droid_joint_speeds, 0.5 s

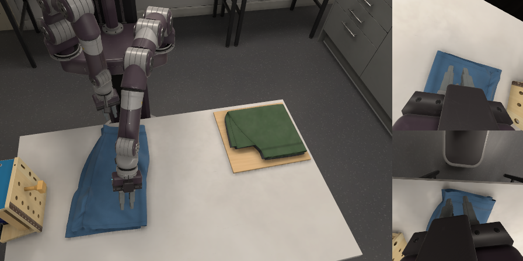R joints -35 21 39 119 -6 0 -156, 267 -48 91, 0 0 -100, -28 96 0, 26. L joints -17 71 5 59 -4 14 28, 683 2 93, 50 -14 -85, 7 -98 20, 22. Torso joints 726. Base. Camera 1155 111 1139, -58 14 -80, 17 98 5

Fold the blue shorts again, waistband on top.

[0.03, 0.02, 0.02, 0.02, 0.15, -0.10, 0.36, 0.49, 0.02, -0.57, 0.42, 0.55, 0.74, -0.28, -1.29, 0.58, 0.000, 0.000, 0.000, -0.002]
